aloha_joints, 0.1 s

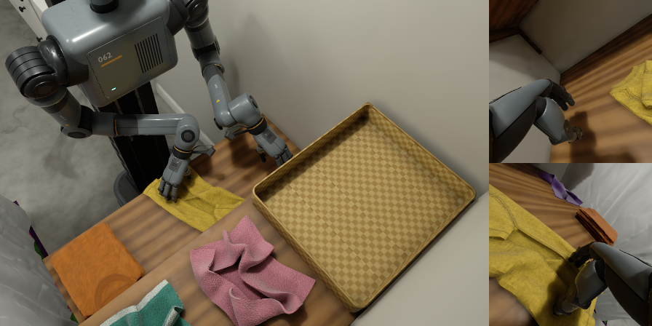R joints -14 -1 -59 93 -44 -107 121, 302 -34 799, 1 -1 -100, 34 -94 2, 84, tips 17 -4 124, 28 97 124, 6 96 124, -17 97 121. L joints -16 20 -24 123 -18 -66 44, 468 228 904, 13 3 -99, -96 -24 -13, 46, tips 17 -16 124, 26 -78 125, 6 -78 124, -15 -78 121. Torso joints 750. Base. Camera 875 -259 2010, -37 33 -87, 64 77 2
[-0.278, 0.343, -0.416, 2.146, -0.313, -1.159, 0.768, 0.48, 0.017, -0.016, 0.124, 0.026, -0.078, 0.125, 0.006, -0.078, 0.124, -0.015, -0.078, 0.121, -0.248, -0.017, -1.032, 1.622, -0.767, -1.870, 2.111, 0.88, 0.017, -0.004, 0.124, 0.028, 0.097, 0.124, 0.006, 0.096, 0.124, -0.017, 0.097, 0.121, 0.750, 0.000, 0.000, 0.000]

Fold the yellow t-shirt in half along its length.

[-0.277, 0.342, -0.417, 2.146, -0.314, -1.160, 0.768, 0.48, 0.017, -0.016, 0.124, 0.027, -0.077, 0.124, 0.006, -0.078, 0.124, -0.015, -0.078, 0.121, -0.271, 0.009, -1.048, 1.642, -0.773, -1.857, 2.112, 0.88, 0.017, -0.004, 0.123, 0.028, 0.097, 0.124, 0.006, 0.096, 0.125, -0.017, 0.097, 0.121, 0.750, 0.000, 0.000, 0.000]
